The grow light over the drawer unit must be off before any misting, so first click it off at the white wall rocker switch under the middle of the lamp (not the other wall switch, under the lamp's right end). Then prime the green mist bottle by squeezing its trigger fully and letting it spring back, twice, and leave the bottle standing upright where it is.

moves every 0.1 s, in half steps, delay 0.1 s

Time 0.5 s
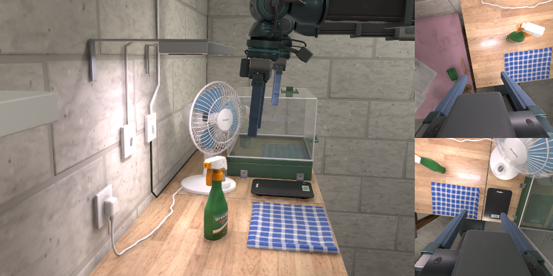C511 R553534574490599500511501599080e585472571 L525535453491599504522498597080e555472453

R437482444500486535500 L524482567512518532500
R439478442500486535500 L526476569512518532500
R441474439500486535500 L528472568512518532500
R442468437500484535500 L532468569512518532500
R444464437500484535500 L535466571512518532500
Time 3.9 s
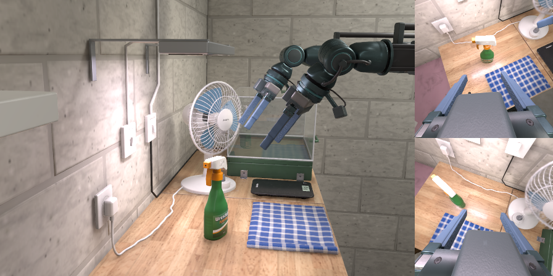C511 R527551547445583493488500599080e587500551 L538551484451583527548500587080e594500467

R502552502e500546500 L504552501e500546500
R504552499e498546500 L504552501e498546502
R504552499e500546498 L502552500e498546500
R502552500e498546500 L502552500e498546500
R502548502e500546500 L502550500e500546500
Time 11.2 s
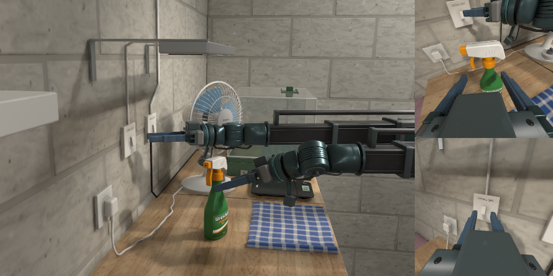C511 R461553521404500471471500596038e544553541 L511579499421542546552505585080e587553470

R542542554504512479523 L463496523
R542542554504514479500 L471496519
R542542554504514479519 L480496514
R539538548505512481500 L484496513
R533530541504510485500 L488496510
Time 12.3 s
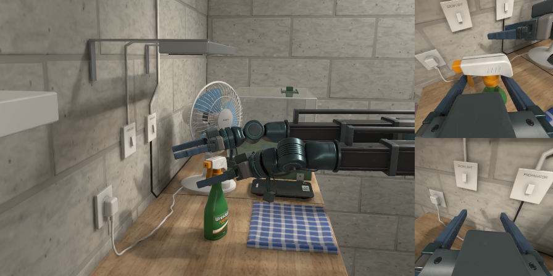C511 R475568539404524485485500599080e560553549 L501579506421541546552505585080e575553476

hold
L502496500500500500471
hold
R502496502
L505496503502500500500
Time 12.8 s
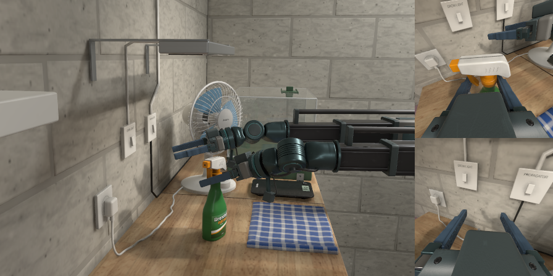C511 R475568539404524485485500599080e560553549 L501579506421541546552505585053e575553476

L507496507504500497500
R502496500 L507496507
hold
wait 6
L504494499502500500521
hold
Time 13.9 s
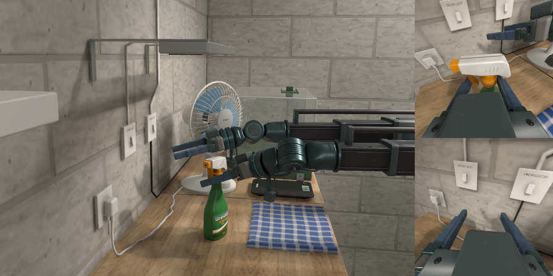C511 R475568539404524485485500599080e560553549 L501579506422542546552503585053e576553476

hold
hold
hold
hold
L500496500498500502500
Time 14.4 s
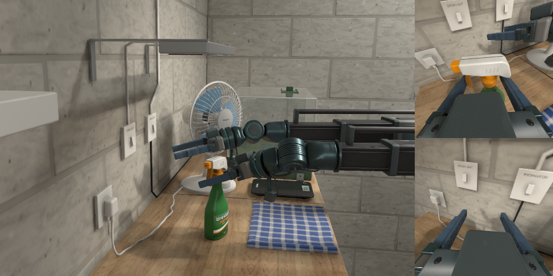C511 R475568539404524485485500599080e560553549 L501579506422541547552502585074e576553476

L500496498494500503500
L499496496494500503464
hold
hold
hold
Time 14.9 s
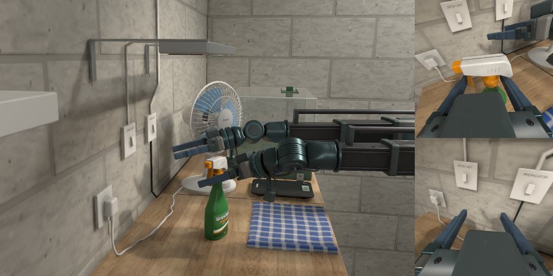C511 R475568539404524485485500599080e560553549 L501579506421541546552505585074e576553476

hold
hold
L503496504500500500500
L505496507504500497500
L507496507
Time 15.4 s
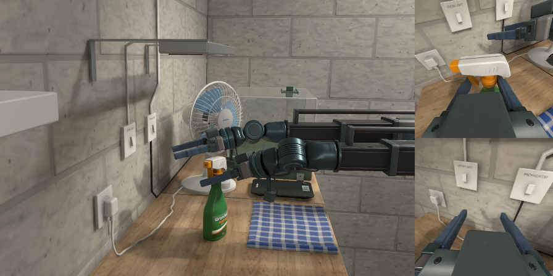C511 R475568539404524485485500599080e560553549 L501579506421541546552505585053e576553476

hold
L504496501502500500500
hold
hold
L502496500500500500527
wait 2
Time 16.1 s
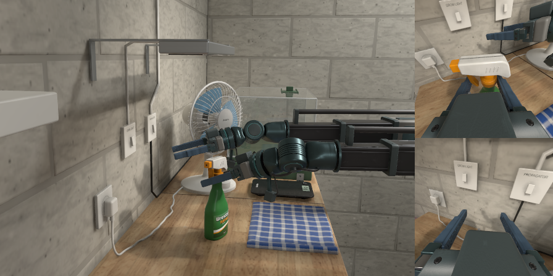C511 R475568539404524485485500599080e560553549 L502579507422542547552502585053e576553476

hold
hold
L502496502
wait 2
L502496500498500502500
L500496498496500503500
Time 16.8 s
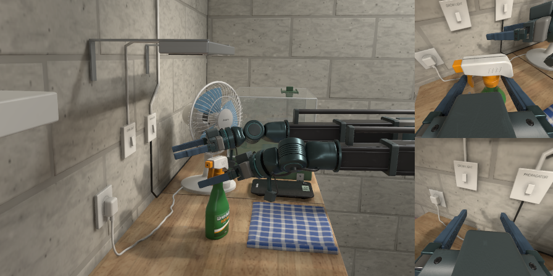C511 R475568539404524485485500599080e560553549 L502579507422541547552502585080e576553476

L499496496494500503500
hold
hold
hold
L514496489
L529496479
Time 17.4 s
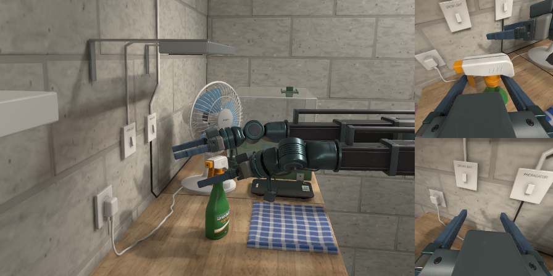C511 R475568539404524485485500599080e560553549 L501579506421541546552505585080e576553476

L551496467
L568500462500500498500
L585512453501498492500
L591524450499496484500
L580526456499496484500
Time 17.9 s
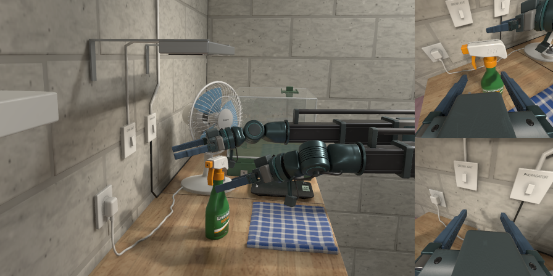C511 R475568539404524485485500599080e560553549 L515580498422543545552504585080e589553469

L561522467498498486500
L533512482
L513504494499500496500
hold
hold
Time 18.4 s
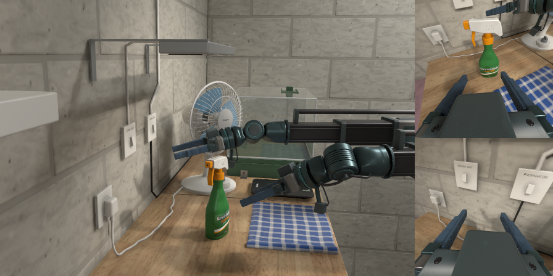C511 R475568539404524485485500599080e560553549 L528585490426551543550500586080e599553465

hold
hold
hold
hold
hold
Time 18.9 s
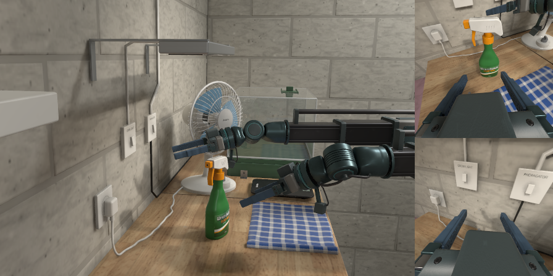C511 R475568539404524485485500599080e560553549 L527585490426551543550500586080e599553465

hold
hold
hold
hold
hold
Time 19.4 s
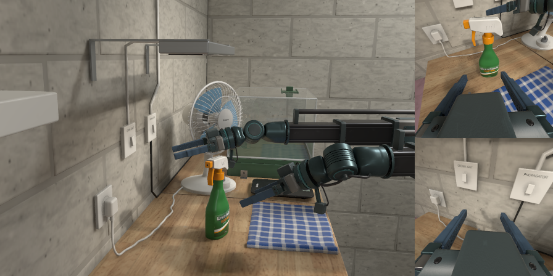C511 R475568539404524485485500599080e560553549 L527585490426551543550500586080e599553465

done
